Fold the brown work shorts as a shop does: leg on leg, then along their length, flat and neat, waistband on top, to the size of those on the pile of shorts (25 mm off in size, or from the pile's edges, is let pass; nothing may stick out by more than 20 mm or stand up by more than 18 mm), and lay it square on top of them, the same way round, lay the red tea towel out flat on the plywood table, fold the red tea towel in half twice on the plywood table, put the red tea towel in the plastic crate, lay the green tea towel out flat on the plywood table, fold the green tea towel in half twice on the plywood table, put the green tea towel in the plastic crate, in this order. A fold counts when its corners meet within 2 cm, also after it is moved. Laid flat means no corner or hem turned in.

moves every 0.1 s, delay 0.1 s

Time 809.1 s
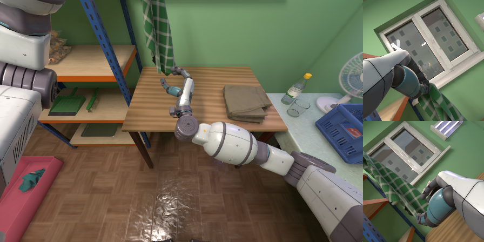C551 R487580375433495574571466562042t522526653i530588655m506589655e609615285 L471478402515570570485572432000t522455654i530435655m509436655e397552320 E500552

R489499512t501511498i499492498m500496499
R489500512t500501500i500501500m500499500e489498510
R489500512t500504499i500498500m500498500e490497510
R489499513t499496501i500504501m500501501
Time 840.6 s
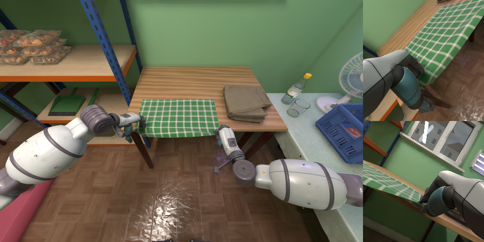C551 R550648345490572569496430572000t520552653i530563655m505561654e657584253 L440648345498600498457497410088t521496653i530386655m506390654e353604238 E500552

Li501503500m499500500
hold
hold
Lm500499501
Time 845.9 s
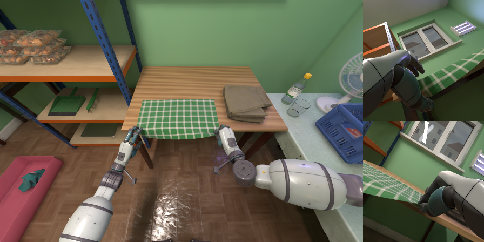C551 R550648345490572569496430572000t520552653i530563655m505561654e657584253 L441659345529531591489595470084t521494653i530390655m506390655e404642181 E500552

L504500514
L503500514
L503500515
L502500516
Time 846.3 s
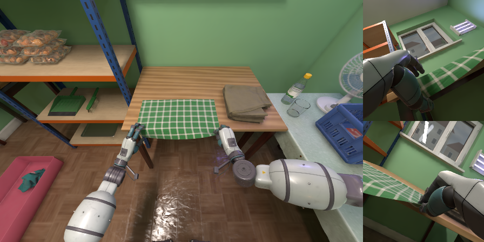C551 R550648345490572569496430572000t520552653i530563655m505561654e657584253 L442659351529531591489595470084t521495653i530390655m506390655e404644187 E500552

L502500517
L501499517
L501500515
L500498510
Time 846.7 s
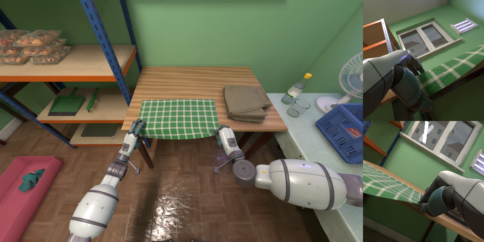C551 R550648345490572569496430572000t520552653i530563655m505561654e657584253 L443659358529531591489595470084t521495653i530390655m506390655e405646193 E500552

L500496504
L500491500
L500487497
L499487493
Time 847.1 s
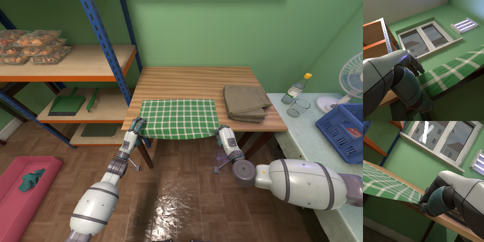C551 R550648345490572569496430572000t520552653i530563655m505561654e657584253 L443657360529532590489595470084t521495653i530390655m506390655e404646195 E500552

L498489490
L498491488
L497491488501500500500
L497492489
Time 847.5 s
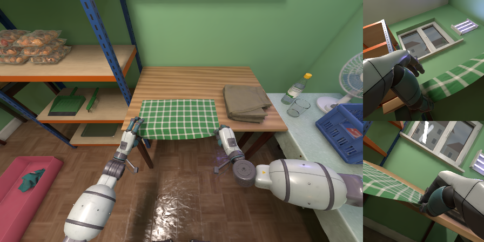C551 R550648345490572569496430572000t520552653i530563655m505561654e657584253 L442652355529532590489595470084t521495653i530390655m506390655e403644191 E500552

L497492489
L498491489
L498491489
L499490490
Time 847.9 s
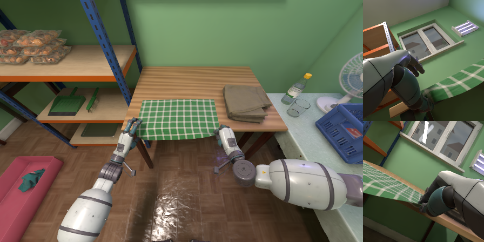C551 R550648345490572569496430572000t520552653i530563655m505561654e657584253 L441649351528531591489595471084t521495653i530390655m506390655e401643187 E500552

L498490491
L499489493
L499490495
L499491497
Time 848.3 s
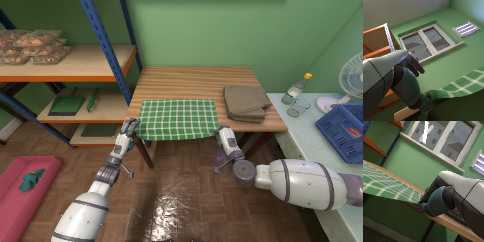C551 R550648345490572569496430572000t520552653i530563655m505561654e657584253 L440644348528531591489595471084t521495653i530390655m506390655e400641183 E500552

L499494498
hold
L500499500
hold
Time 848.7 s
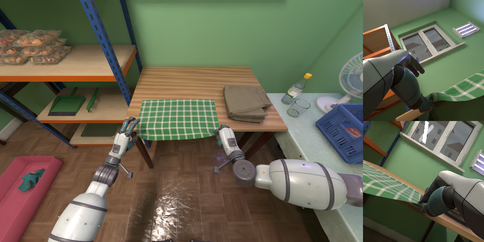C551 R550648345490572569496430572000t520552653i530563655m505561654e657584253 L440642347528531591489595471084t521495653i530390655m506390655e399641182 E500552

hold
L498501496
L497503492
L496506488500500499500
L496507488
L498509492
